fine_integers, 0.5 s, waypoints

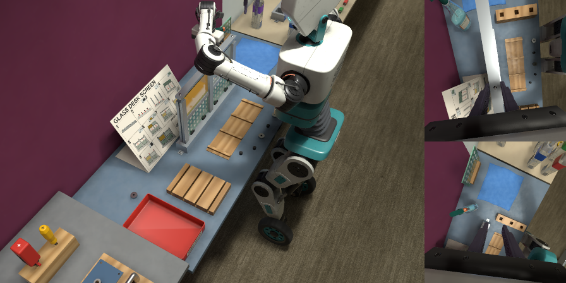R 440 -291 1118, 0 0 -100, -97 -25 0, 39. L 465 86 1061, 0 0 -100, -100 1 0, 30. Base. Camera -197 1227 2108, 31 -56 -77, -87 -48 -1
43982,-29063,111772,-24856,19202,64,3886,46463,8578,106106,-22141,22286,16,2992,0,0,0

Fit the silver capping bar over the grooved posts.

43958,-29068,111783,-24854,19201,61,3886,46414,8515,105666,-22258,22204,-119,9,-16,2,0
